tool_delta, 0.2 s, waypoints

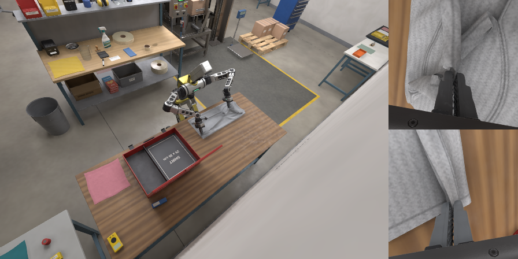R 276 1473 1049, 36 81 -46, 50 -59 -64, 4. L 597 1443 1426, 33 85 -41, -53 53 67, 4. Base. Camera 1512, 11 80 59, 99 -13 0

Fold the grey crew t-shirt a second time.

R500494501495500500496 L500517507504500500502 B500500500
